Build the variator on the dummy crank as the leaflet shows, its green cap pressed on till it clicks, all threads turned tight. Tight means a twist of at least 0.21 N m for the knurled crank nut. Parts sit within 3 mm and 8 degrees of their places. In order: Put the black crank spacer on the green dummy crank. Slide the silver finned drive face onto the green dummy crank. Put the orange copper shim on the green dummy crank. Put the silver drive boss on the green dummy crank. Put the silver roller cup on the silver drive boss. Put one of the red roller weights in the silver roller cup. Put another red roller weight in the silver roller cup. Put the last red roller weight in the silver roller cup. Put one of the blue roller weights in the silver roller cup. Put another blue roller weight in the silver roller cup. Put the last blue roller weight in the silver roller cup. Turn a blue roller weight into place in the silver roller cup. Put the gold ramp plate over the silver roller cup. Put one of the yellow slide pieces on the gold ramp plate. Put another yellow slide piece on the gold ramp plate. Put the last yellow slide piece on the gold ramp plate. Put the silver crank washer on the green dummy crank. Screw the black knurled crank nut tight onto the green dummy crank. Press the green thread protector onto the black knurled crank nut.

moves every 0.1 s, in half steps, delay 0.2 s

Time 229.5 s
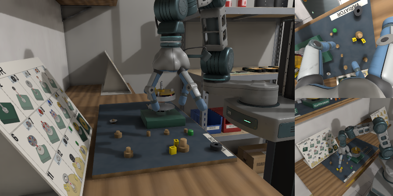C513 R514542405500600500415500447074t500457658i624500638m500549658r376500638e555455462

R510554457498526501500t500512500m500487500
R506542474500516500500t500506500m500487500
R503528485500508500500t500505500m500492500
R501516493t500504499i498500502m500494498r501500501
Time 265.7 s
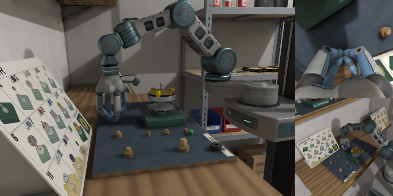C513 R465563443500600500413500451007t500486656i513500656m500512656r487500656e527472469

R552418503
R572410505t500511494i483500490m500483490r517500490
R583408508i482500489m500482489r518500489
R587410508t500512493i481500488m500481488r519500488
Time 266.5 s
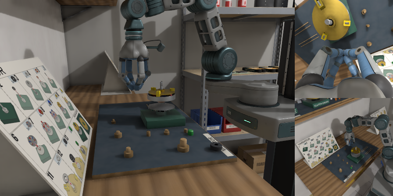C513 R486534445499600500413499451007t500486656i513500656m500512656r487500656e552455478

R568490507t500516491i475500484m500476484r525500484
R544504505t500516490i474500483m500475483r526500483
R523506501t500517490i473500482m500474482r527500482
R509506500t500518489i472500481m500473481r528500481
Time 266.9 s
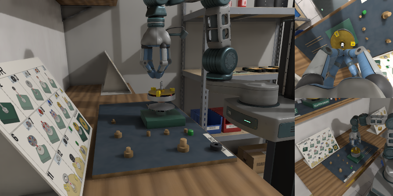C513 R505524447499600500413499451007t500486656i513500656m500512656r487500656e567451486

Ri471500480m500472480r529500480
Rt500519488i470500479m500471479r530500479
hold
Rt500521487i469500477m500469477r531500477
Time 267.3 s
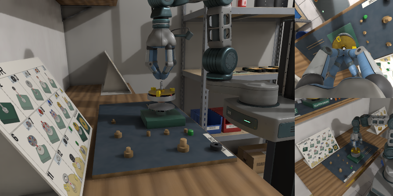C513 R510525447500600500413500451007t500486656i513500656m500512656r487500656e569450487

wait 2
R499502498
R499506498
R499516498
R502526499
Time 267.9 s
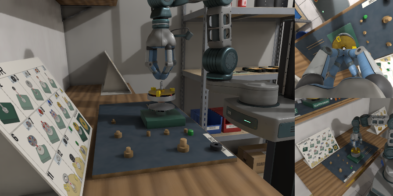C513 R509525447500600500413500451007t500486656i513500656m500512656r487500656e569450487

R500532500
R500534500
R500528500
R500518500
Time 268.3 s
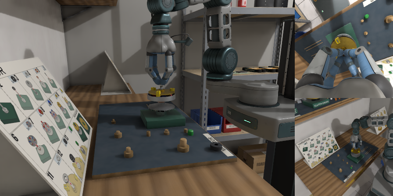C513 R509530447500600500413500451007t500486656i513500656m500512656r487500656e568451487

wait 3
Rt500518489i472500480m500472480r528500480
Rt500504495i489500491m500490491r511500491
Rt500489500i510500499m500511499r490500499
Rt500483502i518500502m500519502r482500502
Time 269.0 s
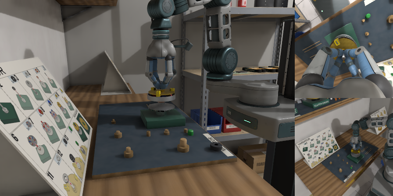C513 R510534447500600500413500451007t500486656i513500656m500512656r487500656e567451486

Rt500481503i521500503m500522503r479500503
Rt500490502i514500503m500514503r487500503
Ri505500501m500505501r495500501
Rt500501500
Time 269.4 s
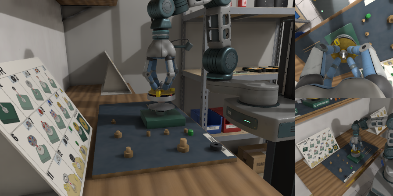C513 R510534447500600500413500451041t500469657i529500657m500529657r470500657e567451486

R500492500
R500478500
R506462490500492500500
R517448470500480500500
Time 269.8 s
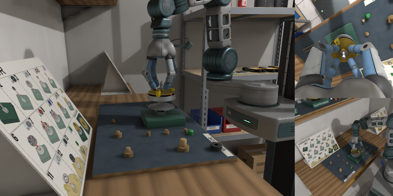C513 R510532447500600500413500451044t500469657i531500658m500532658r468500658e567451486

R530458448500464500500
R539482434500446500500
R541504431502434499500
R539514434502432499500
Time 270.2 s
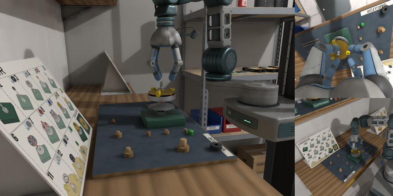C513 R514524439500600500424500435044t500469657i531500658m500531658r468500658e569450486

R534522439500432500500
R531528446500432500500
R529532447499432498500
R531538446499432498500
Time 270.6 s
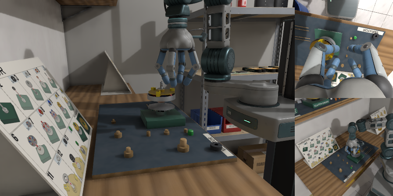C513 R522527425500600501466500406044t500469657i531500658m500531658r468500658e567450481

R535544444500432500500
R539550434498434501500e485512458
R542556428498448501500e487516448
R546562423500472500500
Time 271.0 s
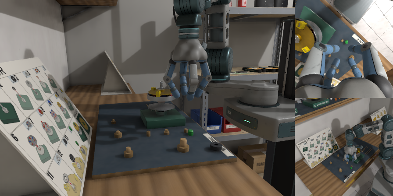C513 R528535415500600501510501400044t500469657i531500658m500531658r468500658e565451474

R547562421
R543560422
R536554438497500499500
R527544455
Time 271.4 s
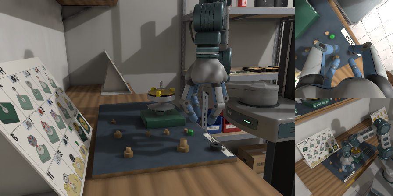C513 R539549397500600502534502406044t500469657i531500658m500531658r468500658e561454460

R515532473
R506520487
R501512497
hold
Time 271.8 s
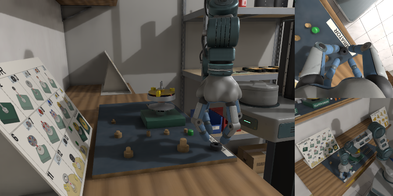C513 R543557388500600501534501406044t500469657i531500658m500531658r468500658e560458449

hold
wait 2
R500500500
hold
hold
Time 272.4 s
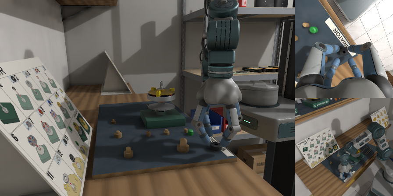C513 R544559388500600500534500406044t500469657i531500658m500531658r468500658e560458448

R500512500
R500526500
R500530500
R500524500
hold
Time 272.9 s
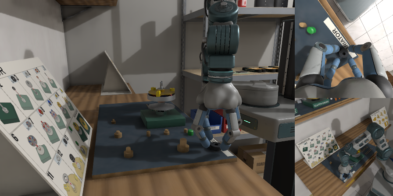C513 R544562388500600500534500406044t500469657i531500658m500531658r468500658e560459447

R501504502
hold
hold
Rt500505500i495500500m500495500r505500500
hold
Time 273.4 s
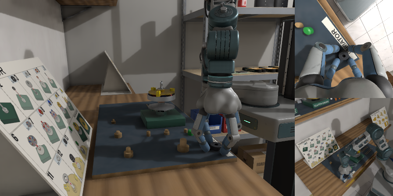C513 R544565388500600500534500406044t500469657i531500658m500531658r468500658e560459446

Rt500505500i494500500m500495500r506500500
Rt500505500i494500500m500495500r506500500
Rt500505500i494500500m500495500r506500500
Rt500505500i493500499m500495500r506500500
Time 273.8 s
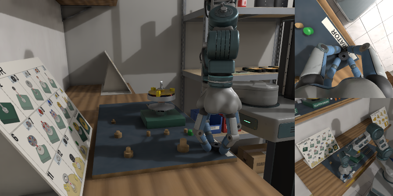C513 R544565388500600500534500406034t500474657i528500658m500527658r473500658e560459446

Rt500500499i492500499m500499500r501500500
Rt500499500i492500499r500500499
Rt500504499i495500498m500494498r505500498
R497502499t500509497i489500495m500487495r514500495
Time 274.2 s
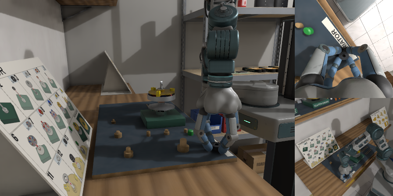C513 R544565388500600500534500406029t500476658i523500658m500524658r476500658e560459446

Rt500513494i482500490m500481491r521500491
Rt500513494i480500489m500480490r521500490
hold
Ri481500490
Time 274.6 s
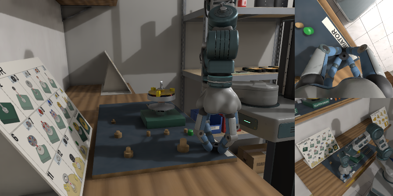C513 R544565388500600500534500406026t500478657i522500658m500523658r477500658e559459446

R500498500i482500491
R500484500
R498466504500498500500
R486444524500488500500
R472430548500474500500
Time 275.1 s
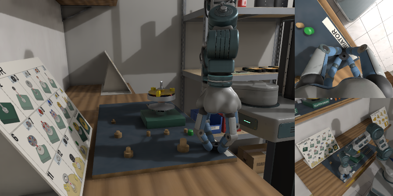C513 R544563388500600500534500406026t500478657i521500657m500523658r477500658e560459446

R461426568500460500500
R455428579500448500500
R451430583500440500500
R452430585503434501500
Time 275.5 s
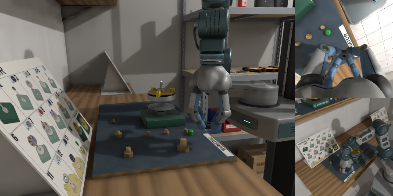C513 R540552395500600500546500411026t500478657i521500657m500523658r477500658e561455459

R452430585503430501500
R452432585503428501500
R448438587500430500500
R447448590502436499500
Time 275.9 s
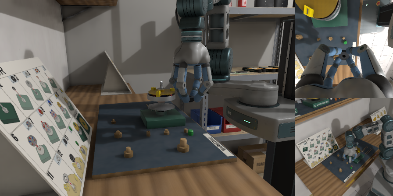C513 R530537413500600500580500441026t500478657i521500657m500523658r477500658e565451475

R447466592503444501500
R449482589501454502500
R458494572501466502500
R468502553501480502500
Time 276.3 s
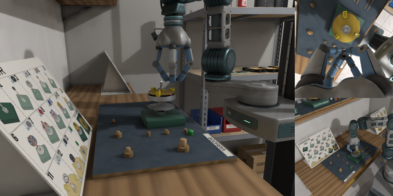C513 R519524432500600500599500486026t500478657i521500657m500523658r477500658e569451484

R480506530502490499500i482501491m501480490r520501490
R490506515i482501491m501480490r520501490
R497504506501500502500i482501491m501480490
Ri482501491m501480490
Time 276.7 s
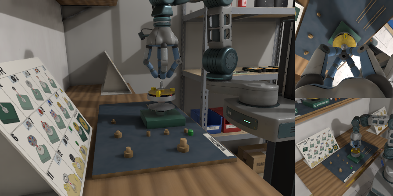C513 R510524446500600500600500507026t500478657i521500657m500523658r477500658e569451487

Ri482501491m502480490r520501489
Ri483501491m502480490r520501489
Ri483501492m502480490r520501490
Ri482501491m502480490r520501490
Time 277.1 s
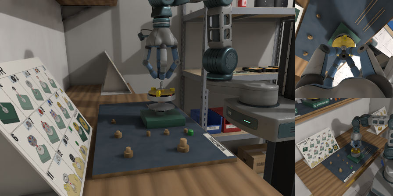C513 R510524447499600500600501508026t500478657i521500657m500523658r477500658e569451487

Ri482501491m502480490r520501490
Ri482501491m502480490r520501490
R500500500i482501491m502480490r520501490
R500504500499500498500i482501491m502480490r520501490
R500510500496500498500i482501491m502480490r520501490
R498522501i483501491m502480490r520501490
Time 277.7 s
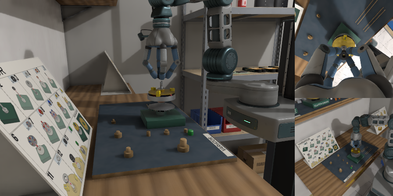C513 R510524447499600500600500508026t500478657i522500658m500523658r477500657e569451487

R498532501i483501491m502480490r520501490
R499530498i483501491m502480490r520501490
R502522499i483501492m502480490r520501490
Ri483501492m502480490r520501490
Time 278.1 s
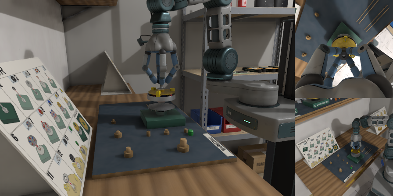C513 R509529447501600499600500508026t500478657i522500657m500523658r477500657e568451487

R500502500i483501492m503480490r520501490
Ri483501492m503480490r520501490
Ri483501492m503480490r520501490
R500502500500506500500i484501493m503481491r520501491
R500502500500534500500i485501493m503481491r519501491
R500502500500568500500t501511495i485501493m503482491r518501491
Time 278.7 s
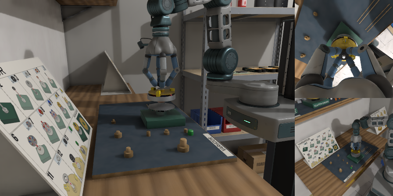C513 R510531447500600499600500508025t500478657i522500657m500523658r477500657e568451487

R500502500500596500500i485501493m503482491r518501491
R500502500499612498500i486501493m503482491r518501491e500502504
R500502500500618500500i486501494m503483492r517501492
R500502500500620500500i486501494m503483492r517501492
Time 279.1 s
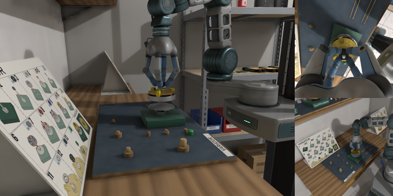C513 R510531447500600499594500465026t500478657i522500657m500523658r477500658e568451487

R500502500500620500500i485501493m503483491r517501492
R500502500500620500500t501510495i485502493m503483491r517501492
R499502498500620500500i485502493m503483491r517502492
R499502498500620500500i486502494m503483492r517502492
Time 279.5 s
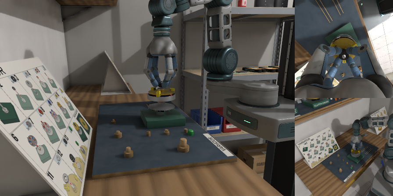C513 R510532447499600499544500410026t500478657i522500658m500523658r477500658e569451487

R499500498498620501500i486502494m503483492r516502492
R499500498498620501500i486502494m503483493r516502493e497500502
R499502498500618500500i485502493m503483492r516502492
R499502498500618500500i485502493m503483492r516501492
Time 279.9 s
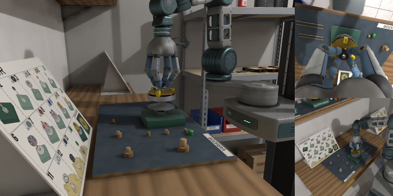C513 R510532447498600500448499414026t500478657i522500658m500523657r477500658e569451486

R497502499500620500500i485502493m503483492r516502492
R498500501498620501500i485502493m503483492r517502492
R498500501498618501500i486502494m503483492r517502492
R498502501500618500500t501510496i487502494m503483492r516502492
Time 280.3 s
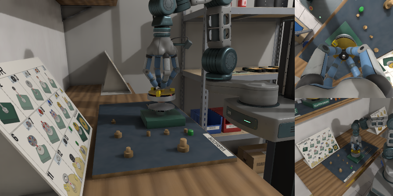C513 R510532447499600502401499485026t500478657i522500657m500523657r477500658e568450486

R498502501499620498500t501510496i486502494m503483492r517502492
R498500501500620500500t501510496i486502494m503483492r516502493
R498500501500620500500t501510496i485502493m503483492r516502492
R498502501500620500500t501511496i485502493m503483492r516502493e498500501
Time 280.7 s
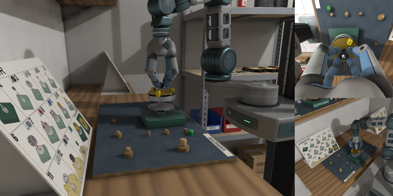C513 R510532447501600502425499567026t500478657i522500657m500523657r477500657e568450484

R498502501500618500500i485502493m504483492r516502492
R500502500500616500500i485502493m504483492r517502492
R500502500500606500500t501511495i485502493m504483492r517502492
R500502500500586500500t501510495i487502494m504483492r516502492
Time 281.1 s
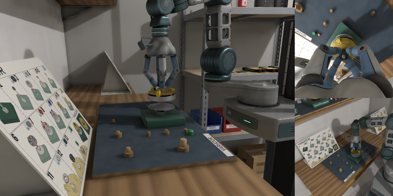C513 R509532447502600501504499600026t500478657i522500657m500523657r477500658e568450484

R500502500500550500500t501510495i486502494m504483492r516502492
R500500500500518500500t501510495i486502494m504483492r516502492
Rt501510496i486502494m504483492r516502493
Rt501510496i485502494m504483492r516502493
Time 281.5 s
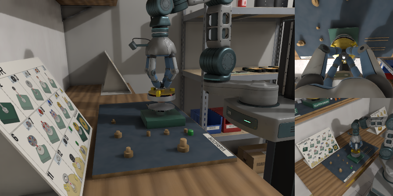C513 R509532447502600500559499581026t500478657i522500657m500523657r477500657e569450483

R500502500t501508497i489501495m503487494r512501495
Rt500503499i496500499m501496499r504500499
Rt500499500i501500500m500501500r499500500
Rt500497500i503500500m500503500r497500500
R500502500t500495500i505500500m500505500r495500500
hold
Ri504500500m500502500
Rm500501500
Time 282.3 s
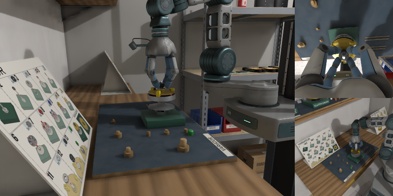C513 R509532447502600499562499579032t500475657i525500658m500526658r474500658e569450483

R500500500500494500500t500499500r500500499
R500498500501466502500
R502496499500434504500
R502496499499408503500
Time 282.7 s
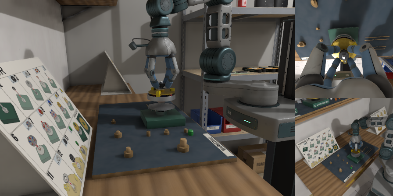C513 R509532447502600499560499580037t500472657i528500658m500528658r471500658e569450483

R500498500500392500500
R500500500500384500500
R500502500500382500500
R501500502500384500500
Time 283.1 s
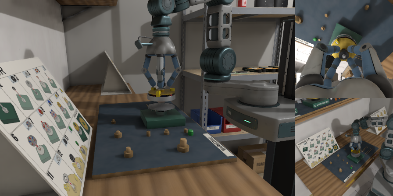C513 R510531447500600500502500600038t500472657i529500658m500528658r472500657e569450484

R500500500500384500500
R500500500500384500500
R500500500500382500500
R500500500500382500500
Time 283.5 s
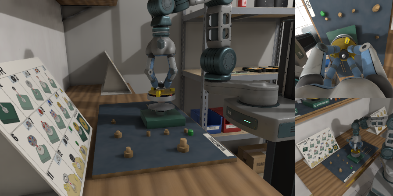C513 R510532447500600500425500567038t500472657i529500658m500528658r472500657e569450485

R500500500500384500500
R500500500500384500500
R500500500500384500500
R500500500500384500500
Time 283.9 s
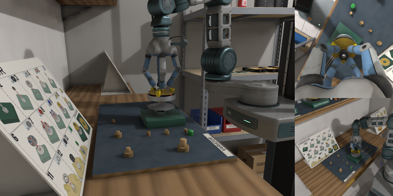C513 R510532447500600500401500486038t500472657i529500658m500528658r472500657e568450485

R500500500500384500500
R500500500500382500500
R500500500501382502500
R500500500501384502500
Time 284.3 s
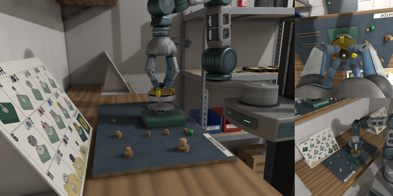C513 R510532447500600500446500416038t500472657i529500658m500528658r472500657e568450486

R500500500500384500500
R500500500500384500500
R500500500500384500500
R500500500500384500500
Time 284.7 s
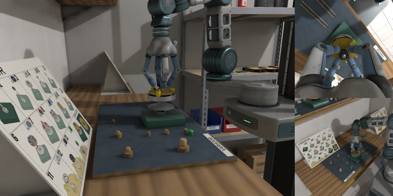C513 R510532447500600500529500404038t500472657i529500658m500528658r472500657e568451486

R500500500500386500500
R500500500501398502500
R500500500501416502500
R500500500500450500500
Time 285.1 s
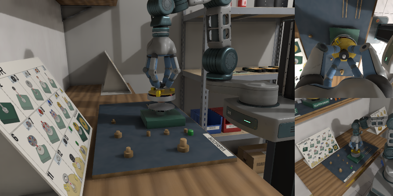C513 R510532447501600500591500459038t500472657i529500658m500528658r472500657e568451486

hold
R500500500500498500500
hold
Rt500505500i494500499m500494499r504500500
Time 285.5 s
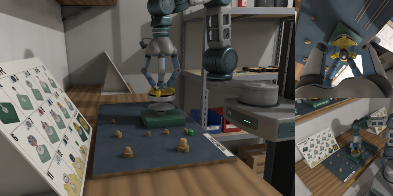C513 R510532447500600500600500498038t500472657i529500658m500528658r472500657e568451486

hold
Rt500505500i494500500m500494500r504500500
Rt500505500i495500500m500501500r504500500
Rt500500499i501500500m500501500r504500500
Rt500501499i497500499m500497499r501500500
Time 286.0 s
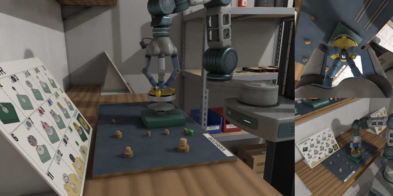C513 R510532447500600500600500497030t500476658i524500658m500524658r475500657e568451486

Rt500505497i491500496m500490496r506500497
Rt500508497i486500494m500487495r510500495
R500500500500506500500
R500498500500534500500i488500495e498504505
R500498500500566500500
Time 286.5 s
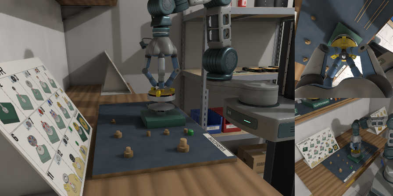C513 R510532447500600500600500497027t500477657i523500657m500523657r477500657e568451486

R500500500498592501500t500507497r510500495
R499500498500610500500t500508497i487500494m500487495r512500495
R500498500500616500500t500509496i485500493m500485494r513500494
R500500500500618500500t500510496i484500493m500485493r514500494
